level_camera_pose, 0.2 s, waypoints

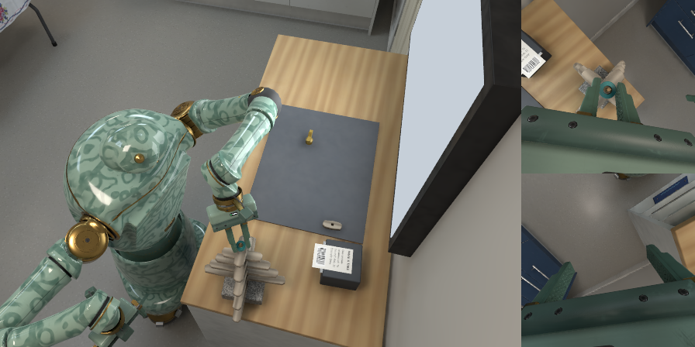R -360 1118 242, 0 100 0, 57 0 82, 110. L -60 952 414, 17 87 -47, -94 0 -34, 24. Base. Camera 1239, -1 84 55, 100 1 0
R410779311500600500557500582110 L485738354517587453406500466024 B500500500

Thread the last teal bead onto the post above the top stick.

R410780311 L485742353517587454406500466000
